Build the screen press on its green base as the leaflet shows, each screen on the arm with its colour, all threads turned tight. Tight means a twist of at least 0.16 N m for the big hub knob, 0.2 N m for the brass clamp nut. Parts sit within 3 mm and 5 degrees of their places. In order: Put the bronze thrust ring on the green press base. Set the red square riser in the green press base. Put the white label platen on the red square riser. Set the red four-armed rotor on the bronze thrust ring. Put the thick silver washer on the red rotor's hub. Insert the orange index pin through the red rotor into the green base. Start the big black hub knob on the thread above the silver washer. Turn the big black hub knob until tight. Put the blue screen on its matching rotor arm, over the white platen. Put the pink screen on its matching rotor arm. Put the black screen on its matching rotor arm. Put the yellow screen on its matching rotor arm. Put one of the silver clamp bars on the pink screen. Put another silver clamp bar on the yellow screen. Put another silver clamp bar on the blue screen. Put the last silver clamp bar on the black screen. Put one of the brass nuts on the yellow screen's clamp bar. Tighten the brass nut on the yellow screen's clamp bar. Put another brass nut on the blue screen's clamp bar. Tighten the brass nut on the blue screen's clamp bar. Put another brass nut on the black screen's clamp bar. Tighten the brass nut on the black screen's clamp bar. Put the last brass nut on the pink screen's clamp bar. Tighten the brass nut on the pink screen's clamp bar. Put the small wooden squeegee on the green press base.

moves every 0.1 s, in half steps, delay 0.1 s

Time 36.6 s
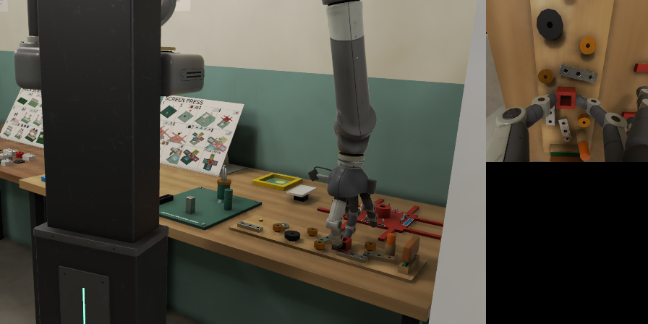C513 R567604523500600499558501581031t500470676i530620661m500524677r470620660e539440524

R501498502t500515496i500492506m500480493r500492506
R501492502i500492505r500492505
R498486501i500492505m500479492r500492505
R498480501i500492505r500492505
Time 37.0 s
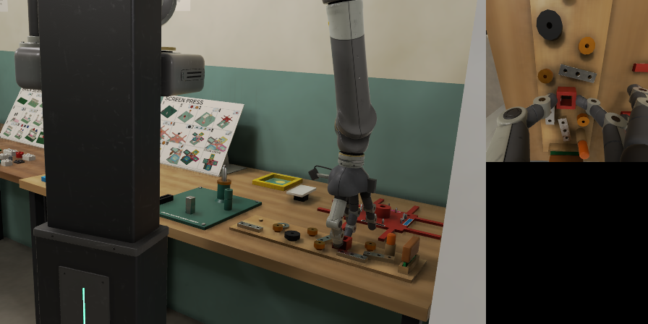C513 R567603523500600499558501581030t500471676i530610668m500524678r470610668e539440523

R500476500i500492505r500493504
R500478500i500492504r500493504
R500486500i500491504r500493504
hold
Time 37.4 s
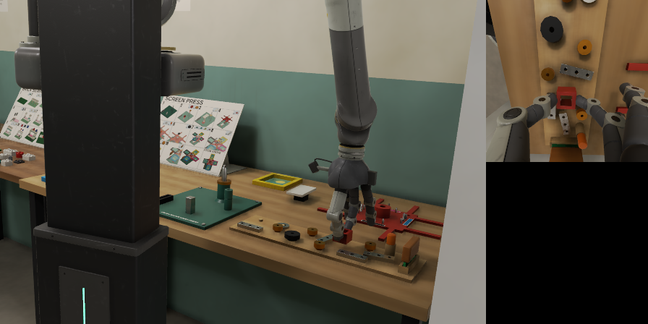C513 R567599523500600500558500581030t500471676i530600673m500524678r470601673e537435523

Ri500496502r500494503
R500500500
R496496501
R482476509
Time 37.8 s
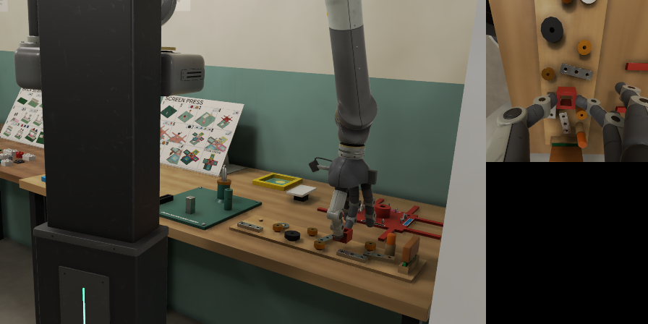C513 R567598523500600500558500581030t500471676i530595676m500524678r470595676e537435523

R462458521
R439462534
R417478545500498500500
R410488549
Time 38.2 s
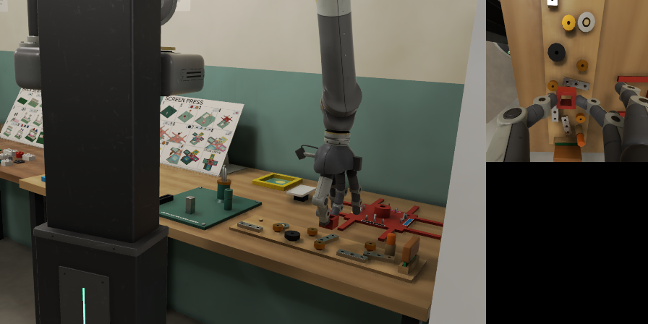C513 R556591529500600500558500581030t500471676i530595676m500524678r470595676e533427526

R408492548
R408492548
R410492549501498502500
R410492549
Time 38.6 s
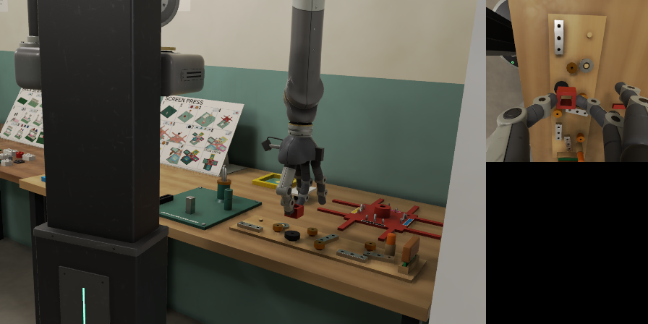C513 R536589539500600500557500582030t500471676i530595676m500524678r470595676e527422535

R408492548
R408490550
R408490550500498500500e468494549
R408492550
